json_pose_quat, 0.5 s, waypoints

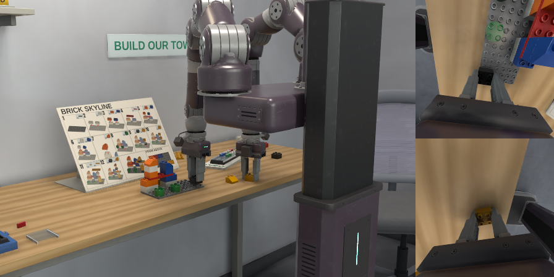R 346 -234 796, 0 0 -100, -96 -28 0, 31. L 414 -39 820, 0 1 -100, 100 -3 0, 30. Base. Camera -775 1046 1261, 71 -68 -19, -69 -72 -1
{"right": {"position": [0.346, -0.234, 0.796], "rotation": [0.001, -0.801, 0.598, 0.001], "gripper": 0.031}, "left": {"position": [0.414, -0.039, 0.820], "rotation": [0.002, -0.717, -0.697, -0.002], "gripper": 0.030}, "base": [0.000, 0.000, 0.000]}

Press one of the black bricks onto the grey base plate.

{"right": {"rotation": [0.001, -0.801, 0.598, 0.000], "gripper": 0.000}, "left": {"position": [0.416, -0.029, 0.814], "rotation": [0.003, -0.712, -0.702, 0.001], "gripper": 0.000}}
